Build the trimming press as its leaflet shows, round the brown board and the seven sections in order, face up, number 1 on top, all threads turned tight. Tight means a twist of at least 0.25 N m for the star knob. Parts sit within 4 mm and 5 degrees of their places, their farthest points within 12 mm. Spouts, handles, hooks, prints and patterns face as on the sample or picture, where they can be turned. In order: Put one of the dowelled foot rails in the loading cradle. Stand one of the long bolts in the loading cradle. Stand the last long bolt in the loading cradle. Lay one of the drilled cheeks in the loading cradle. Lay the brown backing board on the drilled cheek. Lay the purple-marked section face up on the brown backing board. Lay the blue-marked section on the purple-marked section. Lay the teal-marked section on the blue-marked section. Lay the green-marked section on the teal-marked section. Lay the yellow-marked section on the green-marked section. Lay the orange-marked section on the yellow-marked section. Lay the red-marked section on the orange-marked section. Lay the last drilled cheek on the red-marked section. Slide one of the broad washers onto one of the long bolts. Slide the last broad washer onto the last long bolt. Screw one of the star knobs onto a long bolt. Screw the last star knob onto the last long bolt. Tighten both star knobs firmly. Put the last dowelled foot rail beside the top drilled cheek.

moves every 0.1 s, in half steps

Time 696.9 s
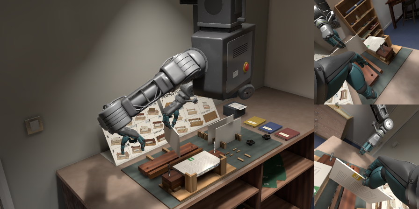C523 R505702651495600503404496471000t515540624i523554626m506553626r490543556e610672699 L456716617501600500405501470086t515504624i524403625m506403625r490460566e452631536

R533480439504584504500
R543482439504584504500
R558484432504584502500e552492345
R571486426504584500500e549476355
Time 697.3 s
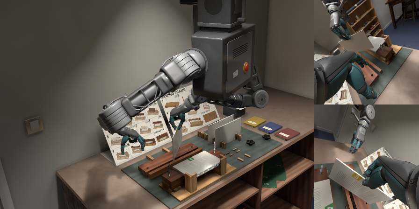C523 R513699640495600507403494522000t515540624i523554626m506553626r490543556e620675667 L456716617501600500405501470086t515504624i524403625m506403625r490460566e452631536

R584488417504580500500e545464370
R593492408506576501500e543454384
R598494402506564501500e537452404
R594498398504552498500e529454421
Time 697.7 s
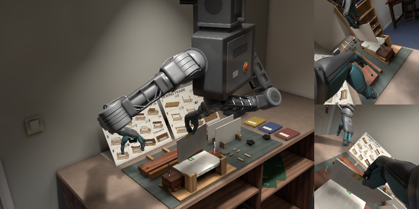C523 R533697620499599512430491571000t515540624i523554626m506553626r490543556e629667644 L456716617501600500405501470086t515504624i524403625m506403625r490460566e452631536

R579500410502532498500
R558502432
R535502460500504500500
R516502482t501517493m500491495
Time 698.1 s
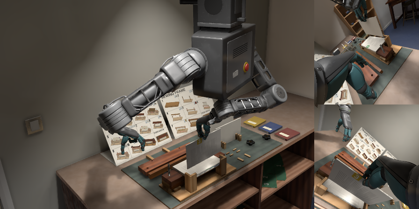C523 R543697608501599512438491578000t515540624i523554626m506553626r490543556e632662636 L456716617501600500405501470086t515504624i524403625m506403625r490460566e452631536

hold
hold
R502502498
R504508496
